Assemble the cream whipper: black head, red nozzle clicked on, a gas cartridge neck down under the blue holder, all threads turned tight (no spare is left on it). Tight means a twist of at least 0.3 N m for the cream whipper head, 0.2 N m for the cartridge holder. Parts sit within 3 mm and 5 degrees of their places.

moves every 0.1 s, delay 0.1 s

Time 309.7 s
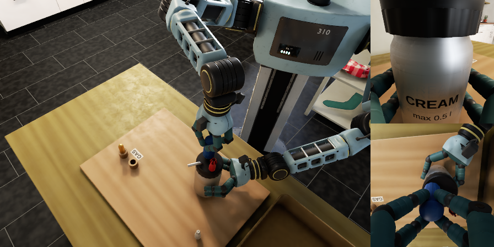C552 R519637344498600501563502423004t520490629i519510630m481509630r481490630e498582417 L519680339401510487487500599070t519542631i519456631m481455631r481543631e642647367

hold
hold
hold
R501498501499500499500t499506498i500488495m500489495r500513494
R501497501499499498500t500502499i500496498m500496498r500505498
R501497501499498498500t500499500i500501500m500501500r500499500
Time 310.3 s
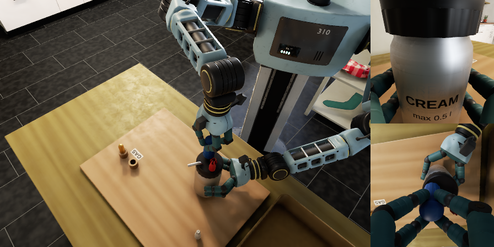C552 R519637344499600501560501420004t519489629i519510630m481509630r481490630e498582417 L519680339401510487487500599070t519542631i519456631m481455631r481543631e642647367

R502497501500494499500t500497500i500503500m500503500r500497500
R502498502500485500500t500495500i500504500m500504500r500495500
R502498502500472500500t499491501i500509500m500510500r500491500
R502498501500455500500t499490501i500509500m500511500r500490500
R502499501500441500500t499495501m500511500r500494500
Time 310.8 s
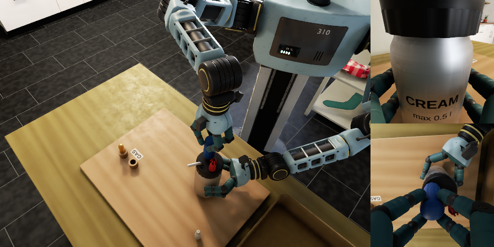C552 R519636344500600500567500426014t520485629i519515630m481513630r481485630e497583418 L519680339401510487487500599070t519542631i519456631m481455631r481543631e642647367

R501500501500431500500t500499501i500502501m500503501e500506497
R501500501500427500500r500500501
R501499501500425501500
R502499501499424501500
R502499501500424500500m500499500
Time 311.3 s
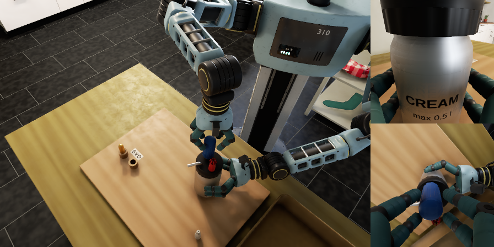C552 R519636344501600500600499500027t519478631i519521631m481522631r481478631e496585418 L519680339401510487487500599070t519542631i519456631m481455631r481543631e642648366

R501500500500424500500 Lt499472496i501544489m501543490r501457489
R501499500500424500500
R501500501500425500500e499505498
R501499501499425500500
R502499501499424500500
